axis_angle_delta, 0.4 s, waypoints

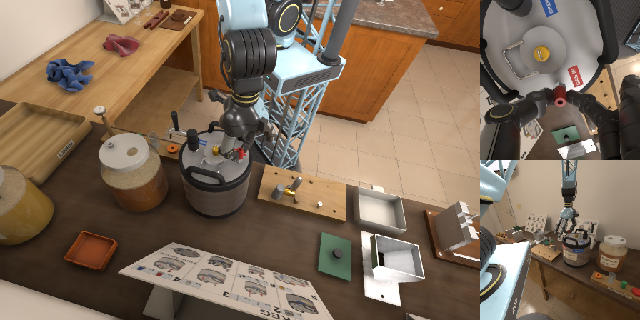R 432 421 253, -1 0 -100, -93 -36 1, 14, tips 0 -20 175, 30 100 175, 0 17 177, -30 99 174. Base. Camera 665 782 763, -34 -51 -79, -88 47 7

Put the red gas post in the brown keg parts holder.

position: 0.0 0.0 0.2; rotation: 0.78 0.62 -0.05 0.5; gripper: 0.0; thumb: 0.0 0.8 -0.3; index: 0.0 0.8 -0.5; middle: 0.0 -1.1 -0.4; ring: 0.0 -0.5 0.2
base: 0.0 0.0 0.0
